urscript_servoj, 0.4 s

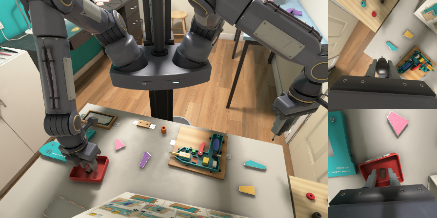R joints -1 55 -19 90 -8 33 18, 509 -270 30, 0 0 -100, 35 94 0, 34. L joints -27 65 -83 89 55 68 136, 501 353 165, 1 -1 -100, 22 -98 2, 31. Torso joints 558. Base. Camera 850 -16 616, -72 2 -70, 6 100 -2
servoj([-0.0221, 0.9526, -0.3278, 1.5783, -0.1391, 0.5833, 0.3103]) # right
rq_move(177) # right
servoj([-0.4751, 1.1393, -1.4496, 1.5451, 0.9593, 1.1806, 2.3811]) # left
rq_move(183) # left
set_torso([0.558])
set_base([0.000, 0.000, 0.0000])

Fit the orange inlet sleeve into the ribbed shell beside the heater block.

servoj([-0.0711, 0.9018, -0.3521, 1.6147, -0.1453, 0.5991, 0.3418]) # right
rq_move(255) # left
set_base([0.000, 0.000, -0.0001])
